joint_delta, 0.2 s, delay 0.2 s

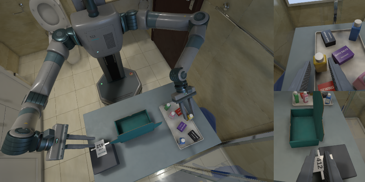R joints 77 34 -38 72 -87 96 -39, 751 -214 171, 18 65 -74, 96 -27 0, 20. L joints 106 49 -115 103 -129 56 76, 785 322 44, 71 6 -70, 9 -100 0, 43. Torso joints 572. Base. Camera 903 -8 797, -46 12 -88, 35 93 -6

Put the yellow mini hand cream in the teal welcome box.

R501499500499500501500500 L506498493499503496502484 T499 B500500500
